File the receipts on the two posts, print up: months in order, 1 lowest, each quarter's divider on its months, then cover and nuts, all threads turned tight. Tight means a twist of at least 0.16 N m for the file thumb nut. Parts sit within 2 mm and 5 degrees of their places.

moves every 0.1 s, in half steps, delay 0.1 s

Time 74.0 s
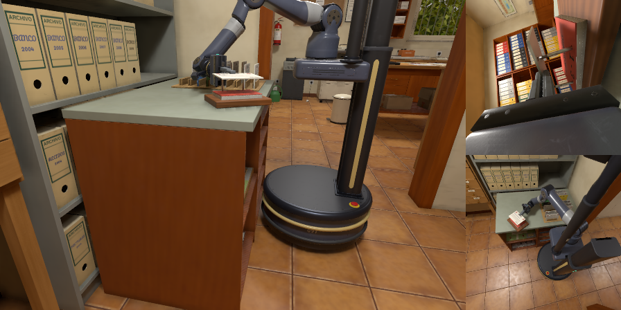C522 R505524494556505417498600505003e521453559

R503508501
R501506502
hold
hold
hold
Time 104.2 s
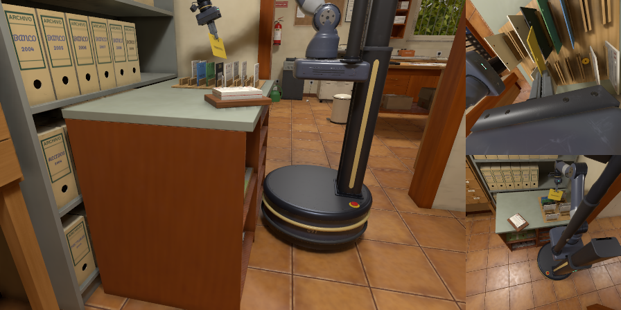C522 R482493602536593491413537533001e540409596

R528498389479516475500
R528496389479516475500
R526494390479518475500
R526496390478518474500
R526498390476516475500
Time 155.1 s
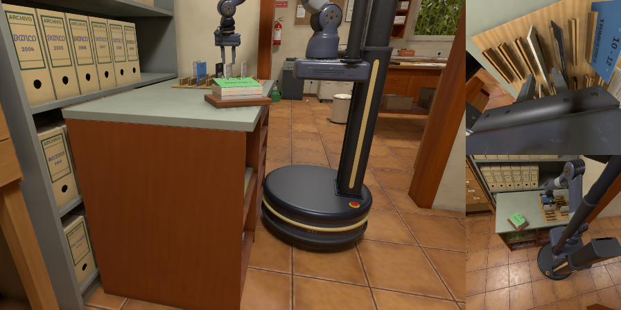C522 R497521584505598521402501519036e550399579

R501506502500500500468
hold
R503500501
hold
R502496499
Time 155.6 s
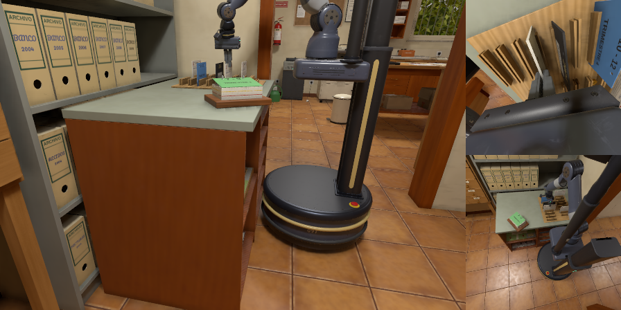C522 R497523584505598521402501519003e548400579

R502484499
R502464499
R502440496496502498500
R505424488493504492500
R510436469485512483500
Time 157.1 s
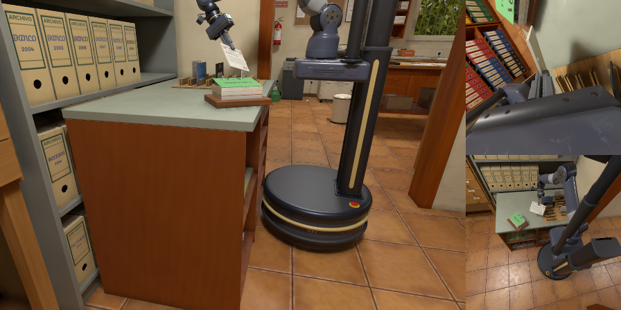C522 R502504542554578467431563536003e538410574

R509502416476520470500
R506514415475522468500
R506528415473522469500
R506538415473522469500
R504542419474522471500
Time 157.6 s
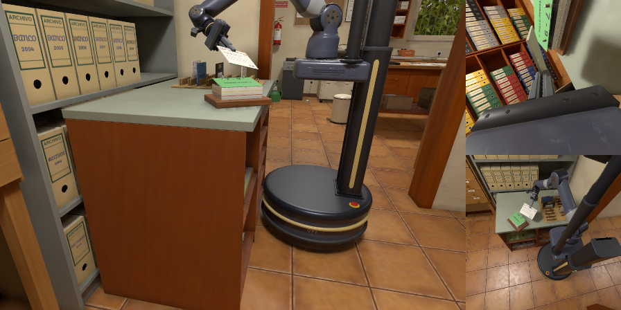C522 R504508519563550441459587529003e529425568

R504544419474520471500
R503544422473520469500
R503542433476520470500
R502536448478520474500
R500526465483516480500
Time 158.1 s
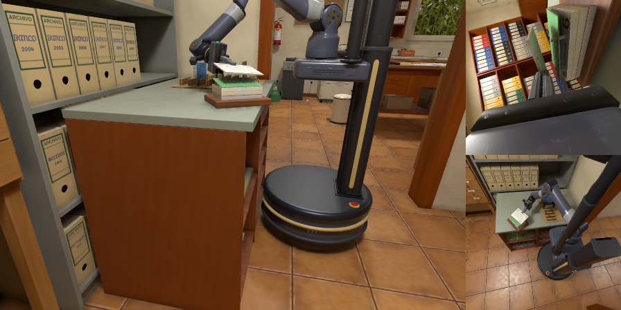C522 R505518499561519423486598513003e522443561

R501520478489510485500
R502512492
R503506498499502498500
hold
hold
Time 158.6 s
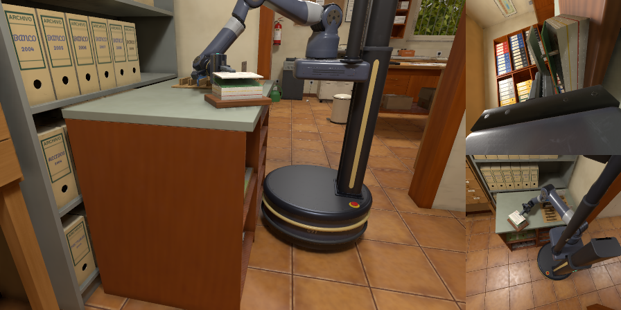C522 R505523494556505417498600505003e521452559

hold
R501500502
R501502502
R503504501
R503506501
R503506501
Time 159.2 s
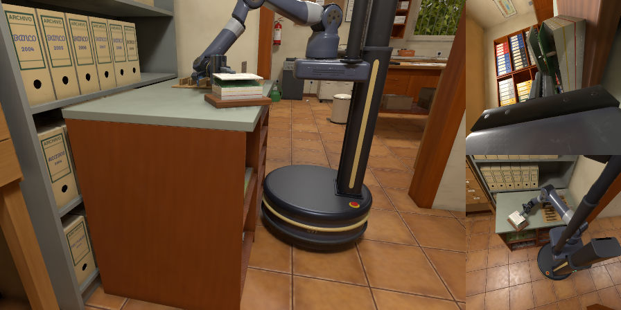C522 R505524494556505417498600505003e521453559

R501506502
R501504502
hold
hold
R503504501
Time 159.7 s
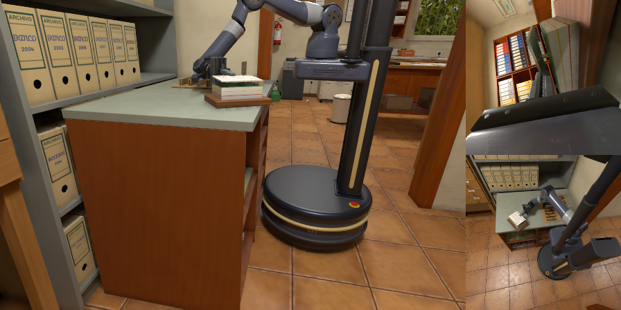C522 R505526494556505417498600505003e520455559

R503508501503500501500
R503508501504500502500
R503508501504500502510
R501506502503500501506
hold
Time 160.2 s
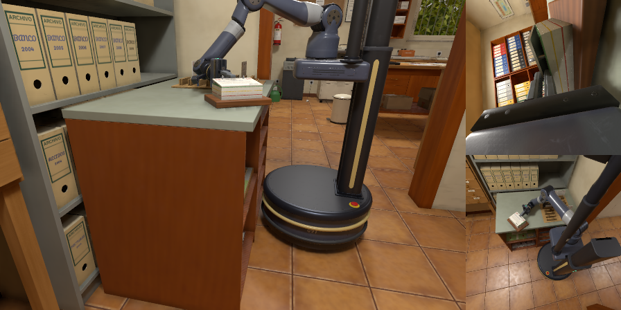C522 R505528494556508417497600508010e520455559

hold
hold
R504498502
R502498503
R498498508
R493496516
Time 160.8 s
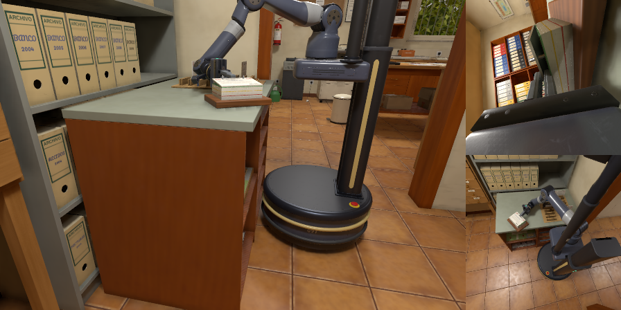C522 R505528494556508417497600508008e520455559

R486496527
R482494533501498502500
R483492542506494510500
R485490553513488518528
R483484570518484522500
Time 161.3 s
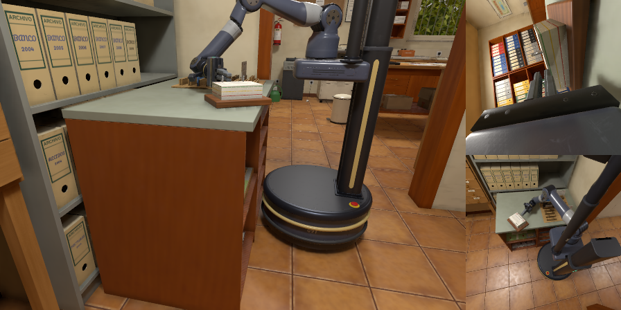C522 R500527501557512419494599510008e519454564

R477478587521484525500
R473476597521484525500
R472474599520484523500
R472474599519484521500
R470474600519484521500
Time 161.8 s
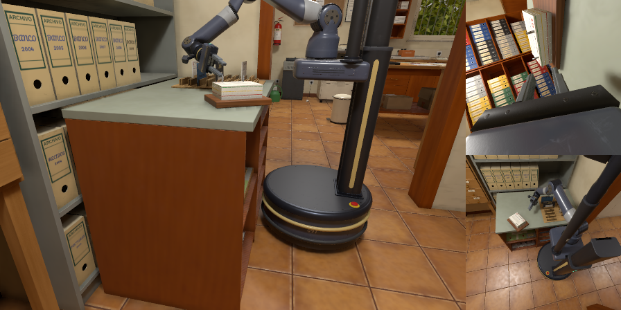C522 R493522525562538432470592525036e520443574

R472476599518484522500
R470474600519484524500
R470474600519484521500
R470474600519484521500
R470478600519484521500
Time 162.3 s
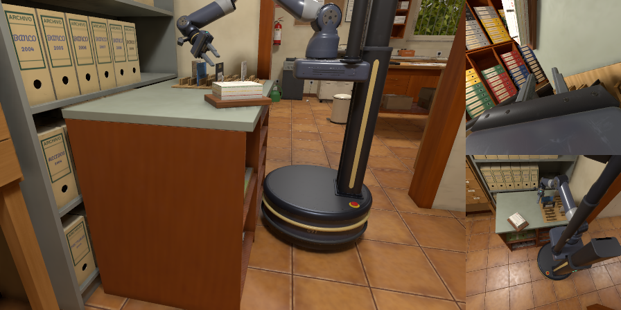C522 R484515552560562450448578534036e522436584

R468480604520484523500
R467488602520484523500
R466492605519484524500
R465498603519484524500
R465500603520484523500
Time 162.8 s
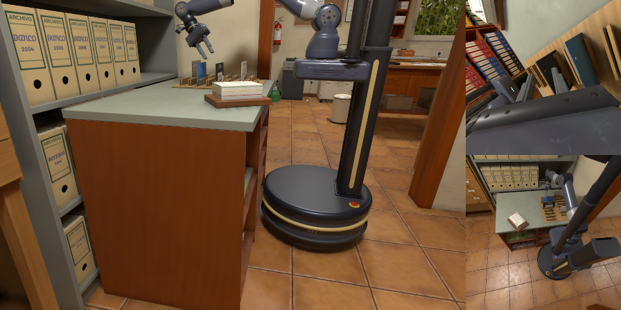C522 R473511584549583473426556537036e523433594

R465502603520482523500
R465504603520484523500
R464504604520484523500
R465506606520484523500
R464508604520484523500
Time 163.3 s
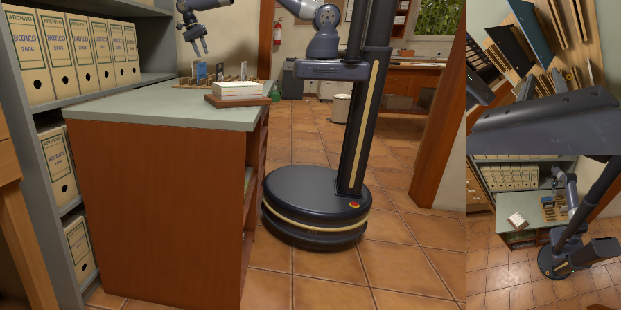C522 R462512612532595496411532533036e524434602

R463510603520484526500
R465510595522482526500
R470508580521482525500
R476508558517486520500
R486506536511490515500
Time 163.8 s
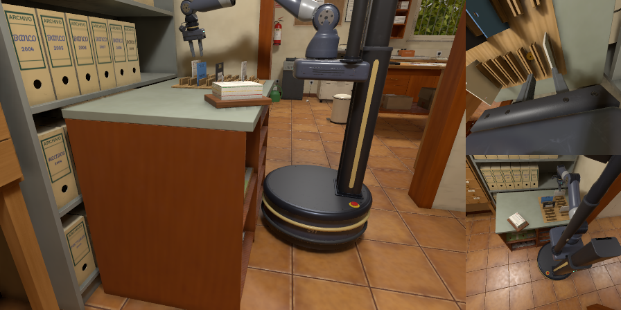C522 R453514636511598515403508523036e526434607

R494504517507494508500
R500504504
R502502499501500502500
hold
R502498499
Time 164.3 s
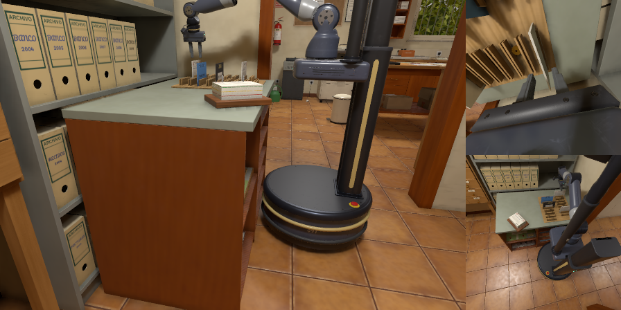C522 R451516641504598521402500518036e527432608

hold
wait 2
R501514497500500500490
R501530497500500500482
R499532498
R502524499500502500487
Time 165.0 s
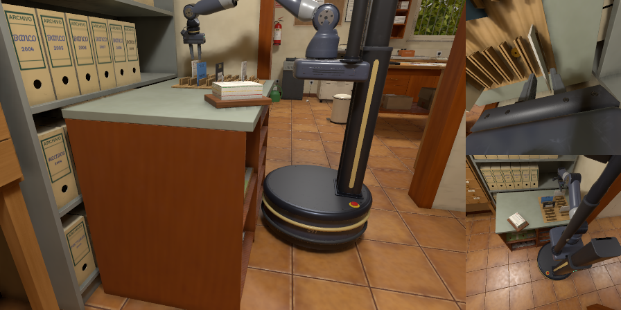C522 R451519640504598521402500518026e526434608

R502514499
R503506501
hold
hold
R502498499500500500487
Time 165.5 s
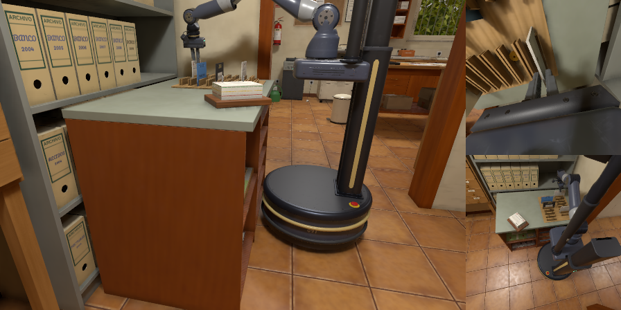C522 R450523640504598521402500519013e525436608

hold
hold
hold
R501496502
R503482501
R503462501
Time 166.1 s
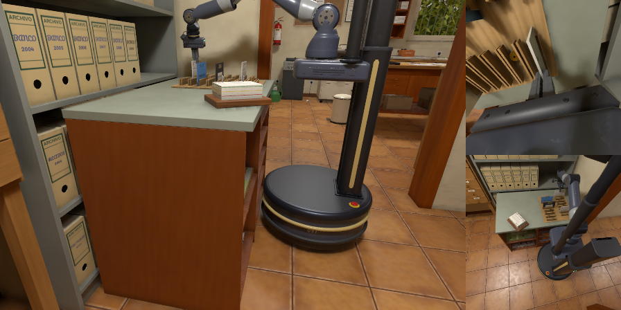C522 R450523640504598521402500519003e525436608

R502436496
R506416490
R513408471
R520416451496500498500
R528430428492504491500
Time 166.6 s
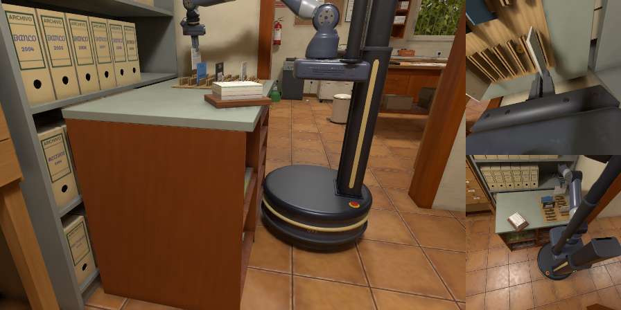C522 R452503636504598521402500519003e531423604

R534450415486510485500
R538468406483514480500
R541484400480516477500
R543494394479516475500
R543496394478516474500
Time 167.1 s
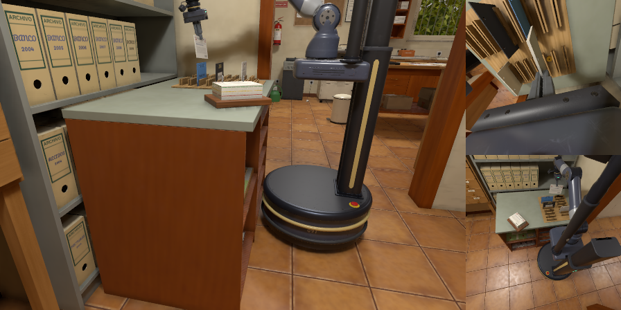C522 R461493614520598508405517527003e532419597

R543498394478518474500
R543498394478518474500
R543498394478516474500
R543496394478516474500
R543496394479518475500
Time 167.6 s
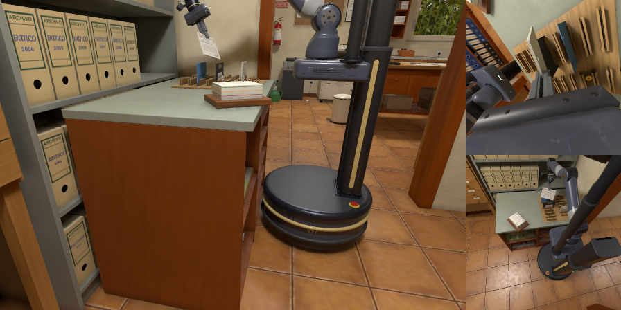C522 R473493582544588482419548535003e530420589

R541496395477518476500
R540496394476516475500
R538498395478516474500
R538506395479518475500
R538514399479518475500
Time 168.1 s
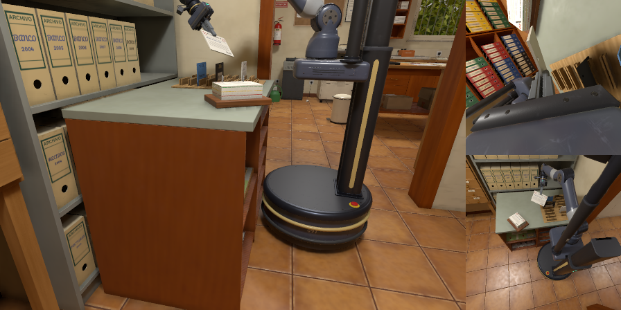C522 R483492556557572461437569535003e530421583

R536526403479516475500
R534538406480516477500
R533544409481516479500
R534548411481516479500
R530550413481514479500
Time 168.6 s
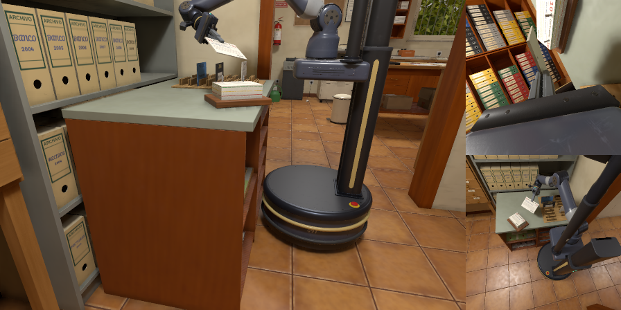C522 R493500529563549440459587529003e527426575

R529550414481514479500
R530552413482516478500
R529550418482516478500
R526550425480518477500
R520550435480518477500
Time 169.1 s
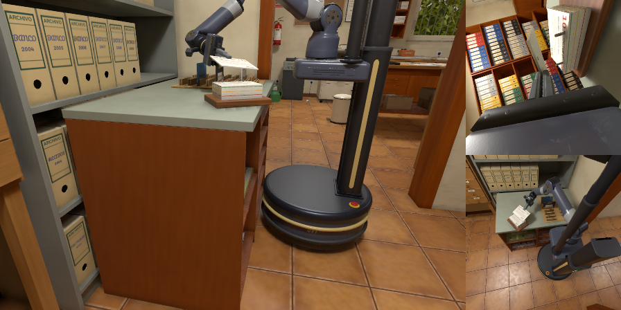C522 R501513505562525426482597517003e523439565

R515540454484514481500
R510526473487510486500
R506514487
R503508498
hold
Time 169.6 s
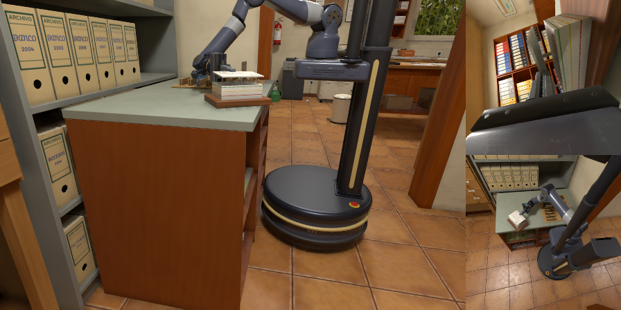C522 R505523494556505417498600505003e521452559

hold
hold
R501500502
R501502502
R501504502
R501506502
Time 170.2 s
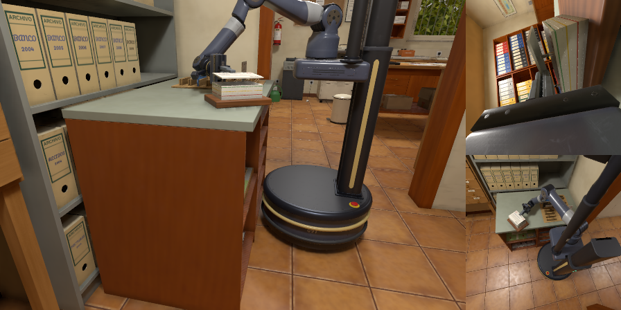C522 R505523494556506417498600505003e521452559

R501508502
R501510502
R501506502
hold
hold
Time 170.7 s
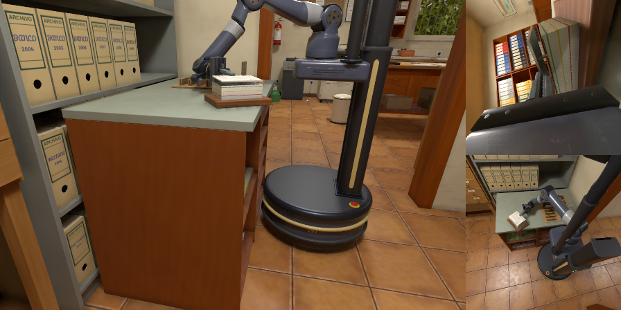C522 R504526494556506417498600505003e520455559

R503500501503500501500
R503502501505500501500
R504502502506500503500
R501502502506500503510
R501500502503500501506
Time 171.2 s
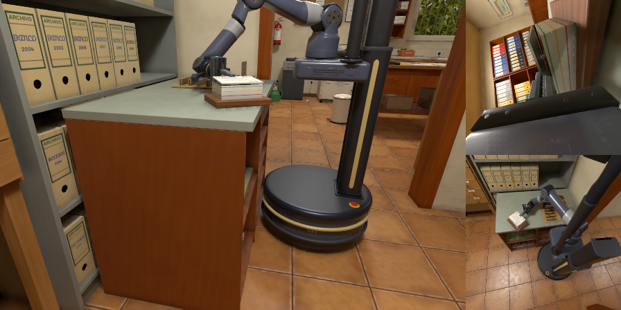C522 R504527494556510418496599509004e520454559

hold
hold
hold
R500498507
R497498515
R493498525
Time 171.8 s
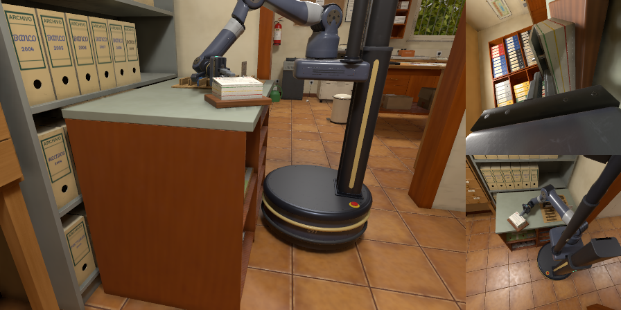C522 R504527495556510418497599510008e520453559

R491496528
R495494519
R500490504
R506492494
R506496490
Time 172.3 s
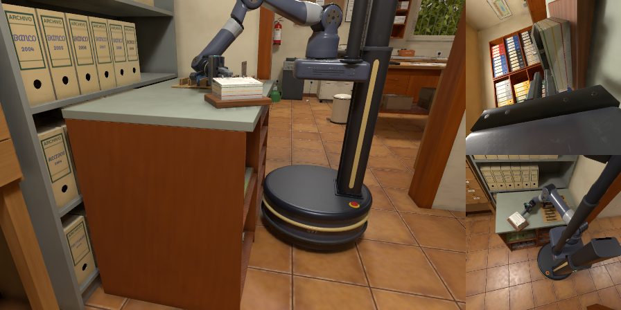C522 R502526499556510418497599510008e520453562

R505498493
hold
R500496507
R497494518502500503500
R496486537509500511500
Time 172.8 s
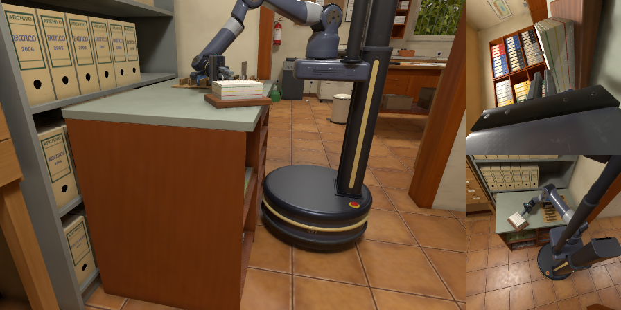C522 R502525499556511418496599510008e520452562

R495476556518500519528
R496468576527498526500
R496464593529496530500
R498462600530494531500
R500466604531492530500
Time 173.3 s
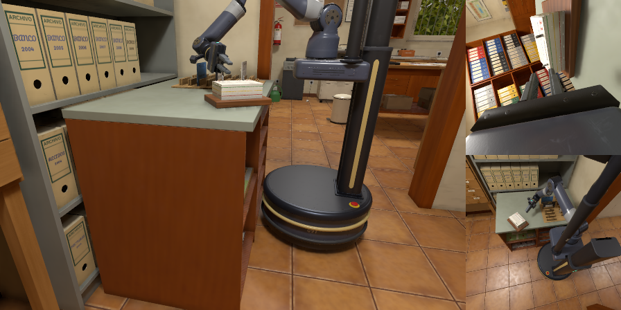C522 R501519515552535422478594527028e524434571

R504472606530490529500
R506478610529488530500
R510488612528486528500
R511498614529486527500
R512504616529484527500
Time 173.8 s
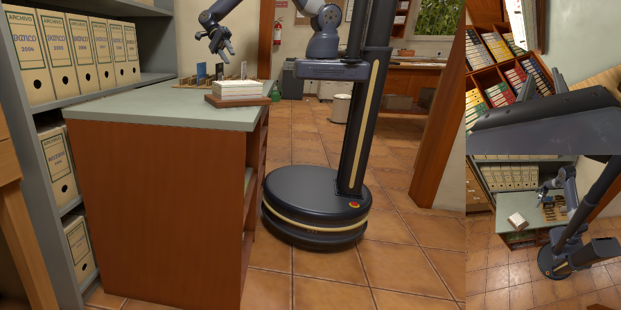C522 R501513544544567440450573546036e535413583

R515504614528482525500
R516504615528482525500
R518504614527480523500
R520504613528478521500
R521502612528478521500
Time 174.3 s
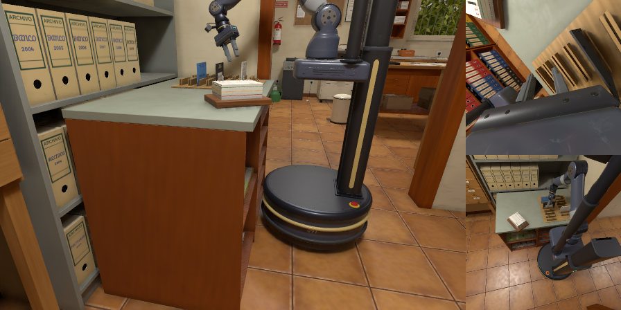C522 R504514576532589467427545552036e546402591

R525502615529476522500
R529502613530474520500
R531504609529470518500
R531504609531468517500
R532502599530470515500
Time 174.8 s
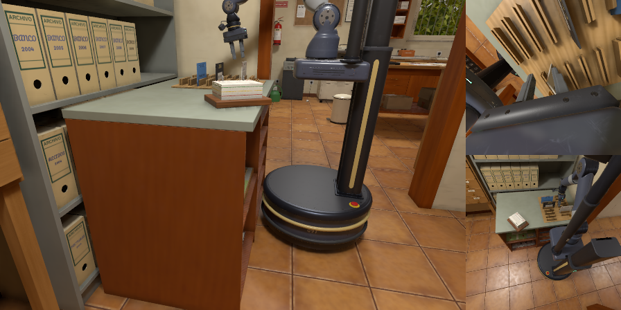C522 R510515607517598497410517540036e556395597

R530500587526472513500
R524500565519476510500
R516500539513484506500
R509502520508492502500
R504502507
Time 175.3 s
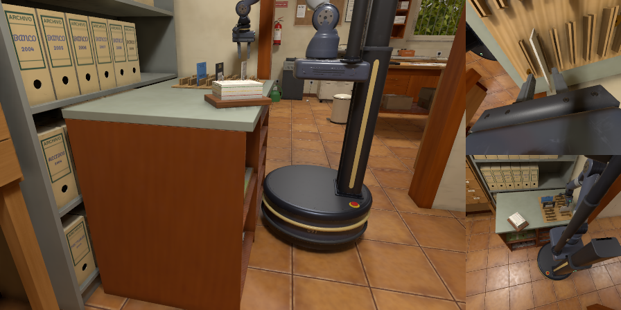C522 R517515627504598519402501520036e564391600

hold
hold
hold
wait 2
R500502500
hold
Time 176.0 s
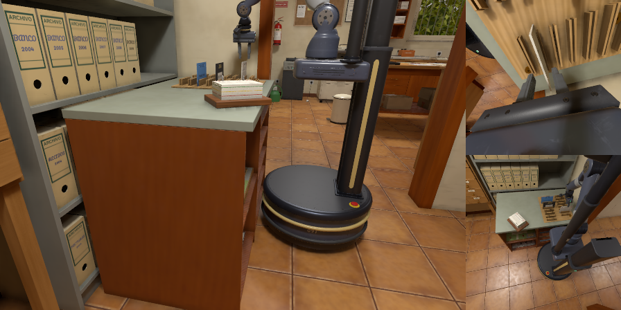C522 R517516628504598521402500519036e564391600

hold
R502498499
hold
R502502499500500500490
R501514502
R501526502500500500483
R501530502
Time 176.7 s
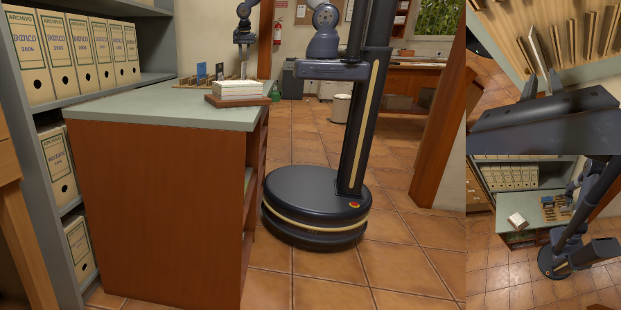C522 R517518628504598521402500519022e562392600

R500524500501500502494
R502514499
R502506499500500500487
R501502502
hold
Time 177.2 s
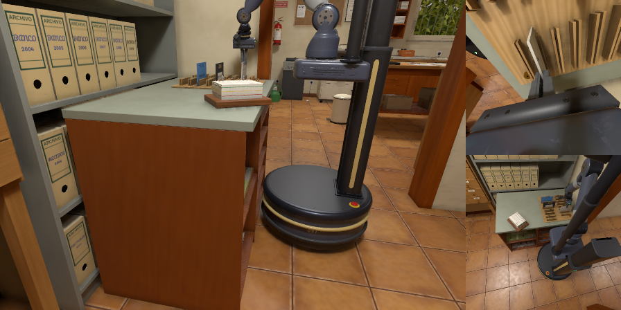C522 R517523628504598521402500519004e559394602

hold
R502498499
R502482499
R502462499
R501438490496502498500
R502424476492506491500
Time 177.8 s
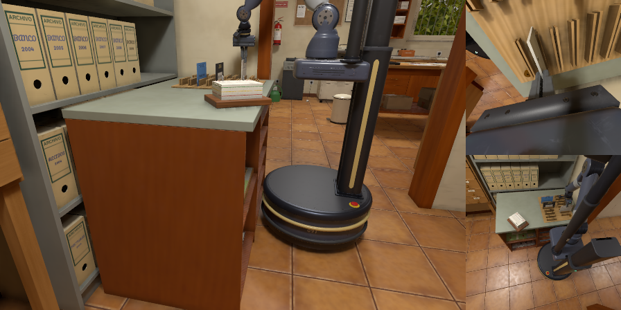C522 R517519628504598521402500519003e561392601

R501436446483512480500
R496460417477518472500
R494484397474520471500
R493494388475518473500
R494498386475518473500
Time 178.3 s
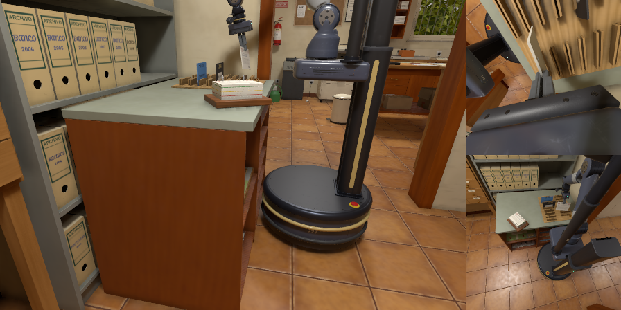C522 R516505611524597504407522529003e563390595

R492498387475518473500
R492498387477518472500
R493498384477518472500
R491496385475518473500
R491496385475520473500
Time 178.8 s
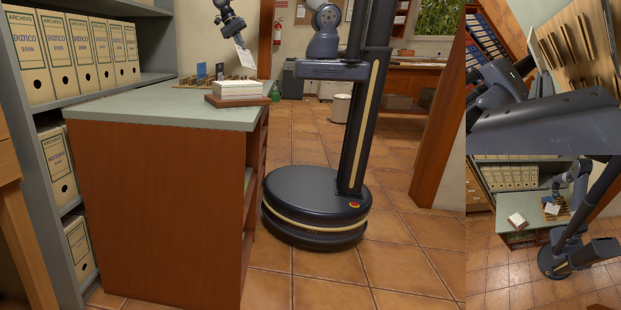C522 R514505579547586479422551536003e551398589

R489496386476520475500
R488496384475518473500
R489504386477518472500
R490514390478518474500
R491522392478518474500
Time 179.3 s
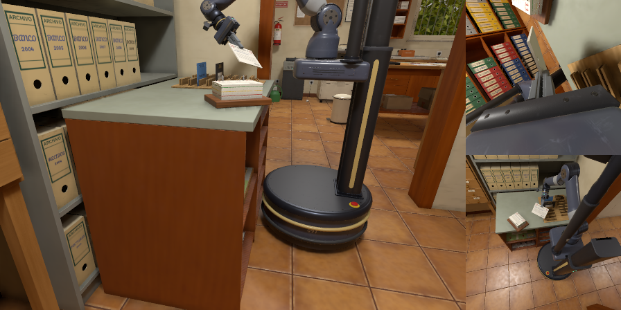C522 R511504548560565453445576533003e539409581

R489530393478518474500
R488536396479518475500
R487538399479518475500
R487538399479520475500
R487538399479520475500
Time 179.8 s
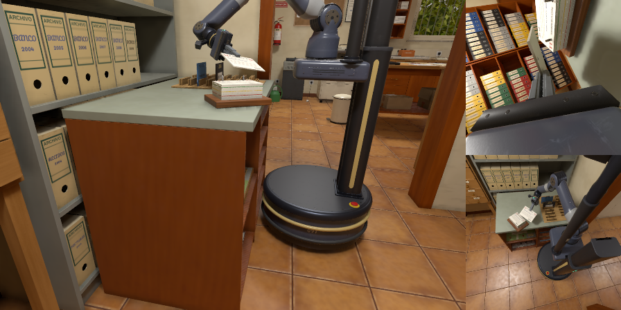C522 R508512519564538433470592523003e527427570

R488536408476518475500
R490534423478518474500
R493528444482516478500
R497520467487512486500
R499512487493506492500
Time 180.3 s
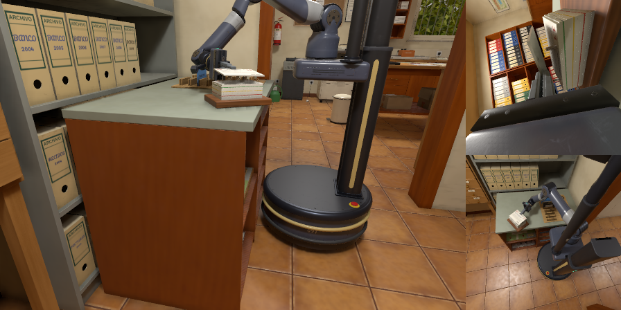C522 R505521496558509419495600508003e521449560

R501508497
hold
hold
R503498501
hold
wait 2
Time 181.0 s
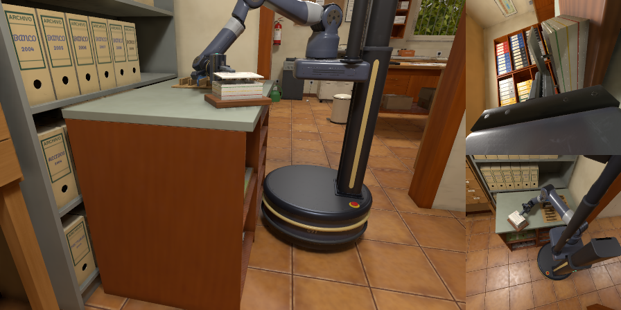C522 R504523494556505417498600505003e521453559

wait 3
R502498503
R500500504
R500504504
R501506502
R503506501
R503506501
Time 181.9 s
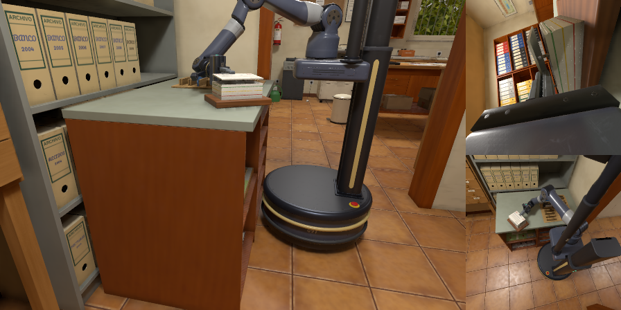C522 R504524494556505417498600505003e520454559

hold
R501500502
hold
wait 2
R504498502503500501500
R504500502506500503500
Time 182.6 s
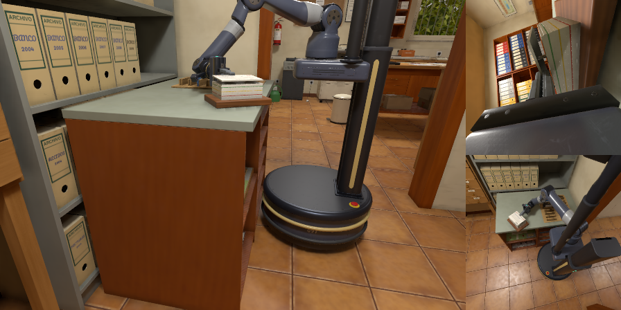C522 R504526494556505417498600505003e520455559

R503498501506500503500
R501498502506500503510
R501498502504500502506
hold
R503500501
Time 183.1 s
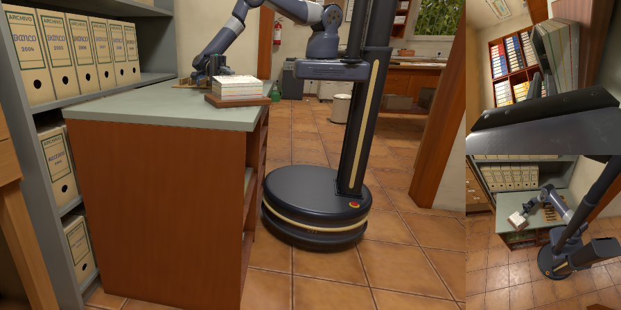C522 R504526494556511418496599510008e521452559

hold
R500498507
R497498515
R493498525
R491498528
